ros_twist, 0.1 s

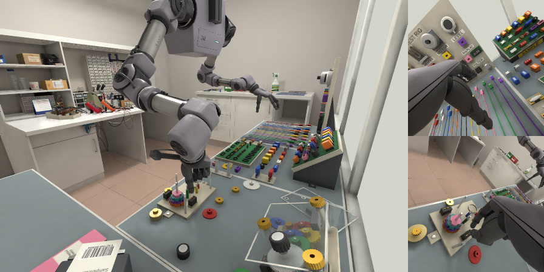R 283 -449 71, 0 0 -100, -47 88 0, 0, tips 13 40 123, 21 54 124, 5 43 72, -11 40 64, -27 38 58. L 290 319 190, 24 0 -97, -97 0 -24, 96, tips 15 12 123, 26 -105 124, 5 -106 125, -16 -106 122, -40 -102 103. Base. Camera 576 -824 391, -52 80 -31, 84 54 -1

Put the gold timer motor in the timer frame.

right_twist: {linear: {x: -0.146, y: -0.036, z: 0.001}, angular: {x: -0.02, y: 0.00, z: 0.25}}
right_gripper: {position: 0.019}
right_thumb: {thumb_x: 0.001, thumb_y: -0.034, thumb_z: 0.000}
right_index: {index_x: 0.005, index_y: 0.038, index_z: 0.002}
right_middle: {middle_x: 0.000, middle_y: 0.000, middle_z: 0.000}
right_ring: {ring_x: 0.000, ring_y: 0.000, ring_z: 0.000}
right_little: {little_x: 0.000, little_y: 0.000, little_z: 0.000}
left_twist: {linear: {x: 0.000, y: 0.000, z: 0.000}, angular: {x: 0.00, y: 0.00, z: 0.00}}
left_gripper: {position: 0.096}
left_thumb: {thumb_x: 0.000, thumb_y: 0.000, thumb_z: 0.000}
left_index: {index_x: 0.000, index_y: 0.000, index_z: 0.000}
left_middle: {middle_x: 0.000, middle_y: 0.000, middle_z: 0.000}
left_ring: {ring_x: 0.000, ring_y: 0.000, ring_z: 0.000}
left_little: {little_x: 0.000, little_y: 0.000, little_z: 0.000}
cmd_vel: {linear: {x: 0.000, y: 0.000}, angular: {z: 0.00}}
